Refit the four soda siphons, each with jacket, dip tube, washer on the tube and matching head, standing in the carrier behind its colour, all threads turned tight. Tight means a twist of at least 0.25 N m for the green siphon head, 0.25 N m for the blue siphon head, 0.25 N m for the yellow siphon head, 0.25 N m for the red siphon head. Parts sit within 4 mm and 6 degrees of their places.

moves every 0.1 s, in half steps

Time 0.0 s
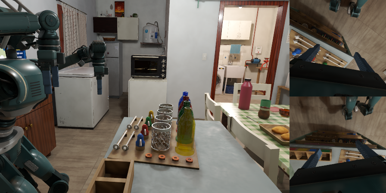C513 R422534414501600499478501597110e369494362 L443554496499600500477499597110e408510561

hold
R500496500 L500496500
R500484500e500484500 L500484500e500484500
R500470500e500468500 L500468500e500468500
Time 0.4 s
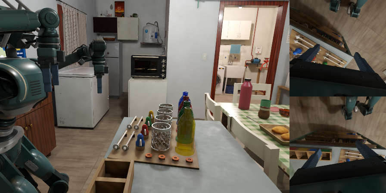C513 R422532414501600500477501597110e369493362 L443551496499600500477499597110e408508560

R500456500e500458500 L500456500e500458500
R500448500e499454502 L500448500e498454499
R500450500e499454502 L500450500e498454499
R500458500e500458500 L500458500e500458500
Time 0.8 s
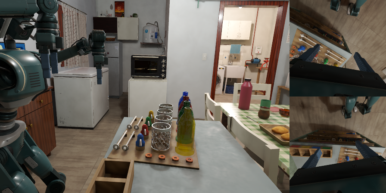C513 R422521414501600499477501597110e369483363 L443540496500600500477499597110e408498560

R500462500e500460500 L500464500e500462500
R500460500e500460500 L500462500e500460500
R500460500e500460500 L500460500e500460500
R500460500e500460500 L500460500e500460500
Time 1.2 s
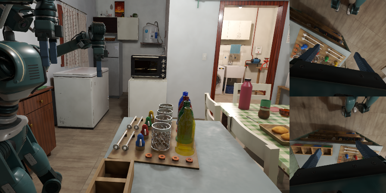C513 R422512414501600499477501597110e369474363 L443531496499600500477499597110e408489560

R500462500e500462500 L500462500e500462500
R500468500e501466498 L500468500e502466501
R500482500e502474496 L500482500e501474503
hold
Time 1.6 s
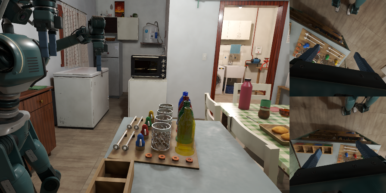C513 R422507414501600499478501597110e369467362 L443526496499600500477500597110e408482560

L500500500
hold
hold
hold
B503501501
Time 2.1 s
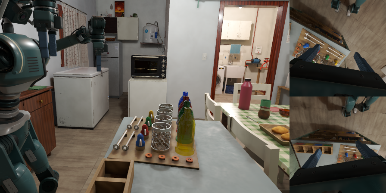C513 R422507414501600499478501597110e369467362 L443526496499600500477499597110e408482561

B511505504
B523511508
B534516512
B544520515
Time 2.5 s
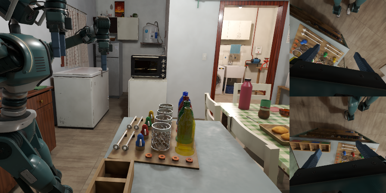C513 R431507422501600500475501597110e380467369 L450526504500600501475499597110e414482568

B551523517
B555525519
B556527520
B554526519
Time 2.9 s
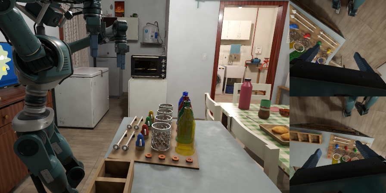C513 R452507440501600500471501596110e406467388 L467526524499600500470499595110e429482588

B551524517
B544520515
B535516512
B525511509
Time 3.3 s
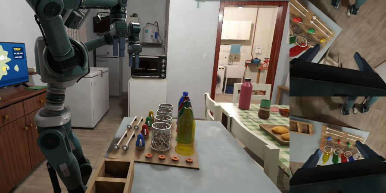C513 R472507461501600499466501594110e428467405 L483526545499600500465500594110e441482606

B513506505
hold
hold
hold
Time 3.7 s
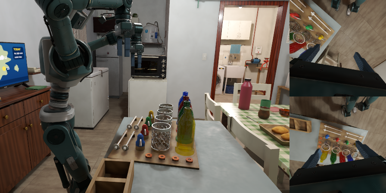C513 R476507466501600500465501594110e431467408 L486526550499600500464500593110e443482609

hold
hold
hold
hold
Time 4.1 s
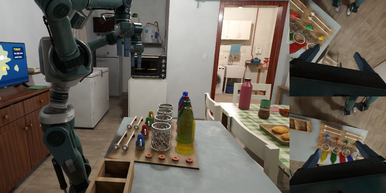C513 R476507466501600500465501594110e431467407 L486526550499600500464499593110e443482609

hold
R501500498500502500500
R502500496501506498500
R506500492501514498500
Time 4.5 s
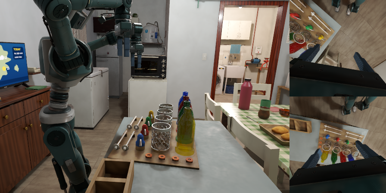C513 R477507466502600500467501594110e431467407 L486526550499600500464499593110e443482609

R508500489502520496500
R511500483502526496500
R514502478505534496500e493518487
R516504474505540496500e493524483
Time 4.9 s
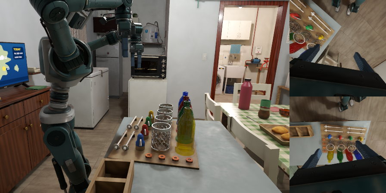C513 R479507462504600502486499599110e429469405 L486526550499600500464500593110e443482609

R518504471505546494500e490524484
R518506469505552494500e488524485
R520508465507558495500e488526485
R521510464509562496500e489530483
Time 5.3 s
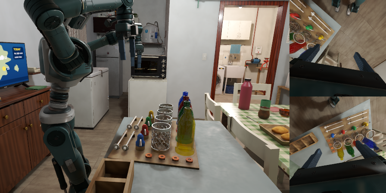C513 R484508454510599505531492595110e427475402 L486526550499600500464500593110e443482609

R520512461509564496500e490534484
R523514460511568497500e492534485
R523518460513572498500e495538484
R525520461513574498500e497538485
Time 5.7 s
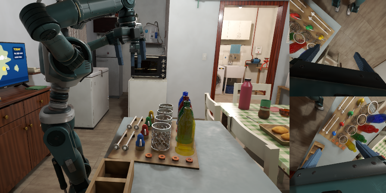C513 R489512445516598507575483564110e425483398 L486526550499600500464500593110e443482609

R527524462513576500500e500538487
R526526464513576500500e502540488
R527528466513576500500e506544488
R527530469515578501500e510546489
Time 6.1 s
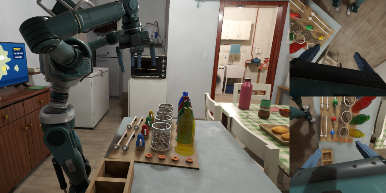C513 R495518437520598508597479510110e426492395 L486526550499600500464500593110e443482609

R530530473515578501500e511540492
R530530477515578501500e514540494
R531530480512576502500e516536495
R530530482512574502500e519530499
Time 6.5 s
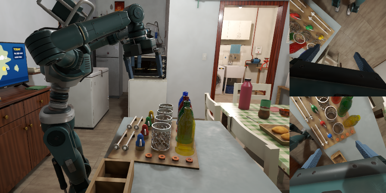C513 R501524433523597507589482459110e429500394 L486526550499600500464500593110e443482609

R530528486512572502500e519528499
R531526489512568499500e524526501
R531524492510566498500e524526501
R531520493510564498500e526522502
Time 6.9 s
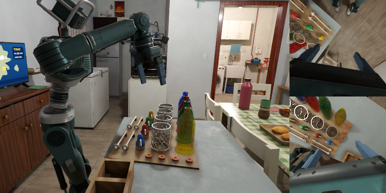C513 R509531430526597503551489414110e434507394 L486526550499600500464499593110e443482609

R530518495508560497500e526518502
R529516497506556497500e523512503
R526512498506552497500e523508503
R524508497507548495500e521506504
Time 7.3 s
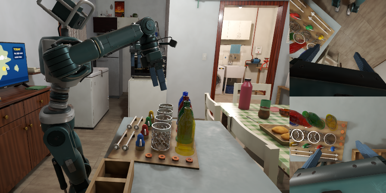C513 R515534429528596497511494401110e439509395 L486526550499600500464499593110e443482609

R522508498505544494500e519506503
R520506497503540495500e519504503
R519504499503534495500e516502504
R516502499503530495500e513502505 Le502500501
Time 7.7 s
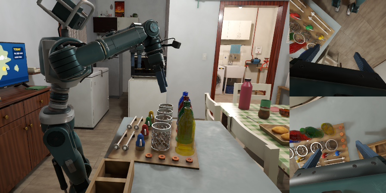C513 R519535429530595492482497402110e443510397 L486526550499600500464499593110e443482609

R514500498503526495500e510502503
R512500499503520495500e506498501
R507502499502514496500e504500502
R504500500501510498500
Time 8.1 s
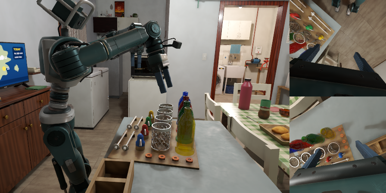C513 R522535429532594489468500405110e445510397 L486526550499600500464499593110e443482609

hold
hold
R499514506502506505500 L507492504494492503500
R497532514503516511500 L515482506486484506500
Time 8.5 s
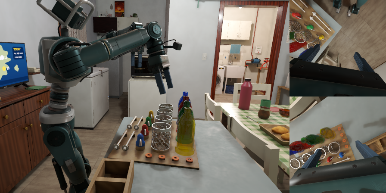C513 R521537430529595489463500407110e446510398 L487525551498600497460502592110e443482609

R494558529510528519500 L526472511476472512500
R490578540516538526483 L536462517467462516500
R490586545516542529500 L546448520458454521500
R491578543518538525500 L554440522454446523500
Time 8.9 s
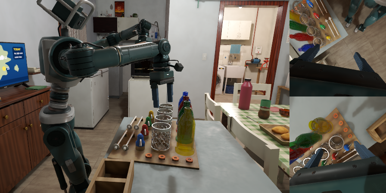C513 R520554438508600494439500421095e453510400 L496515555491594468433518572110e442485612

R494556533514528516500 L559436522451442524500
R496534521509518509500 L560434523449442525500
R498514508504508505500 L561432525449442525500
R499504502 L565430527449442525500
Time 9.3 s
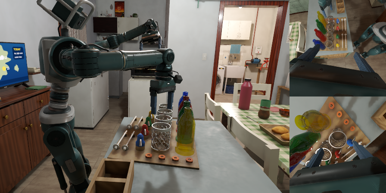C513 R519561442500600499430500429093e456510402 L509500560498573431406523526110e443489613

L566432525451442524500
L565432527452444522500
L559438526456450520500
L551448524462458516500
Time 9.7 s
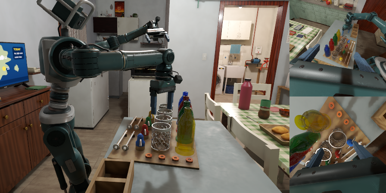C513 R519561442500600499430500428093e456510402 L523486566521546414402508481110e443490614

L537462519473468513500
L525476513482480509500
L513488505491490504500
hold
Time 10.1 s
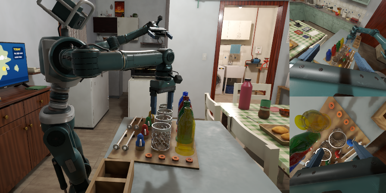C513 R519561442500600499430500428093e456510402 L527481569530537412405500468110e442491616

hold
hold
hold
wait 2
R500510500
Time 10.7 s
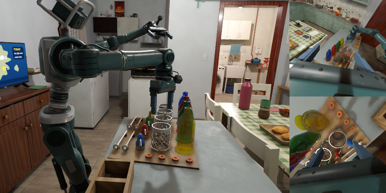C513 R519561442501600499430500428093e456510402 L527481569530537412405500468110e442491616

R500522500502500501500
R500540500
R500554500
R498560499
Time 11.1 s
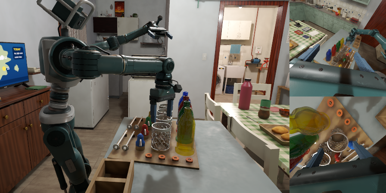C513 R519571442500600500430500428093e456511402 L527481569530537412405500468110e442491616

R499556497
R501540498
R500526500500500500478
hold
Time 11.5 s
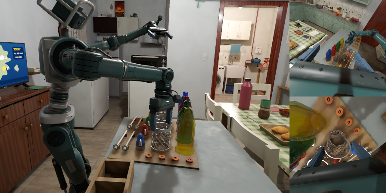C513 R519579442500600500430500428083e456512402 L527481569530537412405500468110e442491616

R500502500
hold
R500498500
R500486500
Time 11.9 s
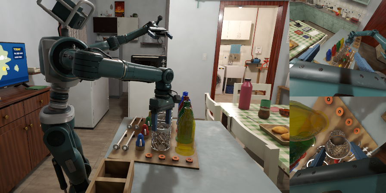C513 R519578442500600500430500428077e456512402 L527481569530537412405500468110e442491616

R502470501500500500492
R502446501
R503424499
R508402497
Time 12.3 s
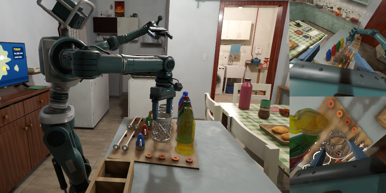C513 R519565441500600500430500428077e456511402 L527481569530537412405500468110e442491616

R513392498
R516386499
R517386498498500499500
R520386497
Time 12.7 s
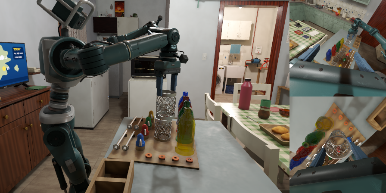C513 R523539441500600500430500428077e460509405 L527481569530537412405500468110e442491616

R530402495e539468529
R559436490e549468539
R587472485
R589496485
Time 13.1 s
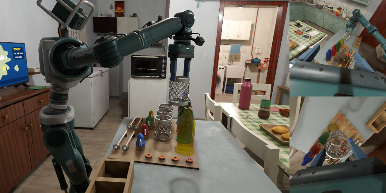C513 R537527439500600500430500428077e471503413 L527481569530537412405500468110e442491615

R576506488
R542506493
hold
hold
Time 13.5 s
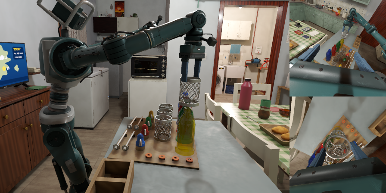C513 R544528438500600500430500428077e477501420 L527481569530537412405500468110e443491615

R501504498
hold
hold
R500520500
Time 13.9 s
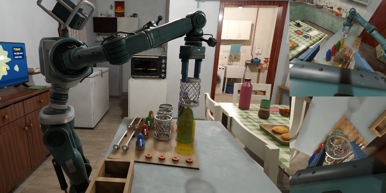C513 R544528438500600500430500428077e477501420 L527481569530537412405500468110e443491615

R500544500
R501566498
R501578498
R498580499
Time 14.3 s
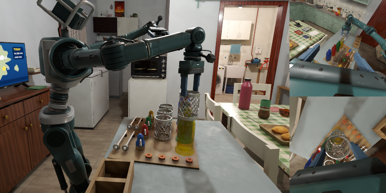C513 R545544438500600500430500428077e475506417 L527481569530538412405500468110e443491615

R498576499
R500576500
R500578500
R500578500
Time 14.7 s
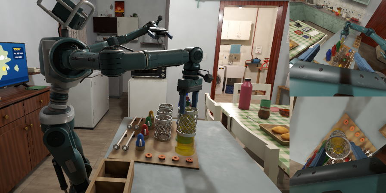C513 R544558437500600499430500428077e473511415 L527481569530538412405500468110e443491615

R500576500
R499568502
R499552502
R500534500
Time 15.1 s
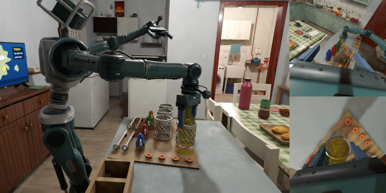C513 R544574438500600499430500428077e473515415 L527481569530538412405500468110e443491615

R500518500
R500508500
hold
hold
hold
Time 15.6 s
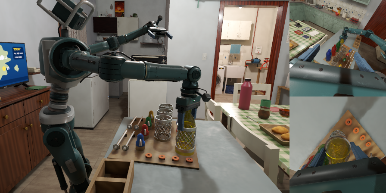C513 R544576438500600499430500428077e473515415 L527481569530537412405500468110e443491615

R500498500502500501517
hold
hold
hold
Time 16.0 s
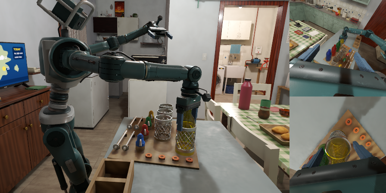C513 R544575438500600500430500428094e473515415 L527481569530537412405500468110e443491615

hold
hold
R499490502
R498472504500502500500
R482456513503510504500
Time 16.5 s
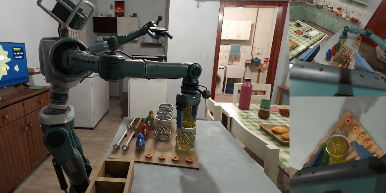C513 R544572438500600501429500430094e473515415 L527481569530537412405500468110e443491615

R457446534507520508500
R433452542512528511500e467482472
R418472536515534510500
R409500518517536511500
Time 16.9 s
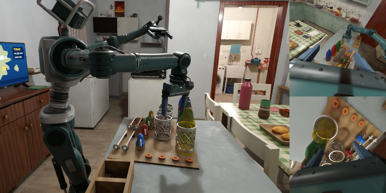C513 R529563446494599510415501447094e466511409 L527481569530537412405500468110e442491616

R403526496519536512500
R398540483519536510460
R397546478520536508460
R399548477521538507460
